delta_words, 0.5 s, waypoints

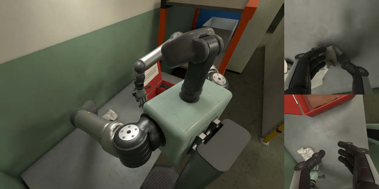R -22 729 689, 0 100 0, 63 0 -77, 34, tips 0 -27 145, 23 25 147, 0 25 146, -23 25 146. L -369 994 625, 1 100 2, -82 2 -57, 30, tips 0 25 145, 23 -23 146, 0 -23 146, -23 -23 147. Base. Camera 1016, -1 69 73, 100 1 0

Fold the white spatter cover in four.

R right 0 open 1t500499501i500500499m500500500r500501500 L down 4 open 1t500500500i500500500m500499500r500500500 B500500500
